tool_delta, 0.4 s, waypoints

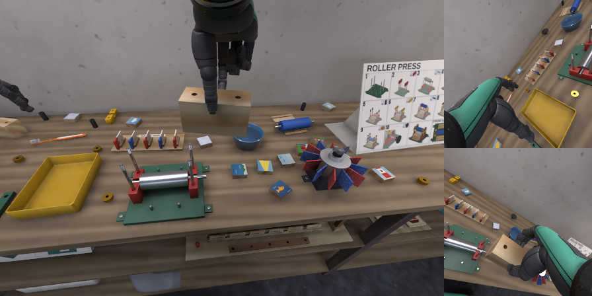R -9 133 273, 1 100 0, 9 0 100, 44, tips 15 16 125, 23 75 125, 6 75 125, -10 42 56, -22 42 51. L -456 211 309, 0 100 -1, -32 -1 -95, 96, tips 15 12 123, 23 -106 124, 6 -106 125, -10 -40 66, -21 -39 60. Base. Head -7 36. Camera 451, 1 67 74, 100 -1 0

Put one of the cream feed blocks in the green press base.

R605471529500501479485t502527494i499488498m500486496r500500500l500500500 L500500500500500500500t500500500i499500500m500500500r500500500l500500501 B500500500 E499500
